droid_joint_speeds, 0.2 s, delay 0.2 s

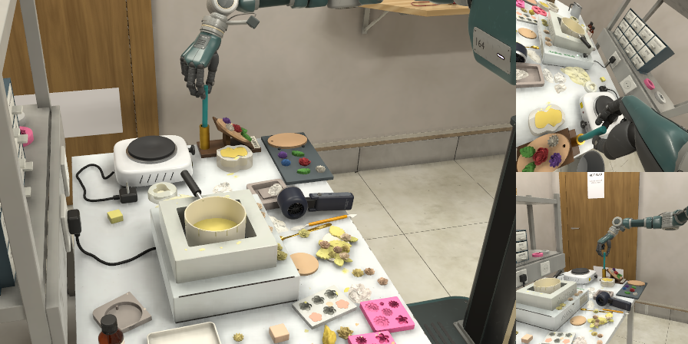R joints 61 56 -60 63 100 -61 -49, 631 -360 172, 0 0 -100, 71 70 0, 17, tips 15 32 124, 24 64 125, 6 63 125, -10 40 66, -21 39 59. Torso joints 726. Base. Camera 896 1092 831, -23 -82 -52, -97 26 2

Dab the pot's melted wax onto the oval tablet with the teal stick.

[0.00, 0.00, 0.00, 0.00, 0.00, 0.00, 0.00, 0.94, 0.000, 0.009, 0.001, 0.000, -0.011, 0.000, 0.000, -0.018, 0.000, 0.000, 0.000, 0.000, 0.000, 0.000, 0.000, 0.000, 0.000, 0.000, 0.00]
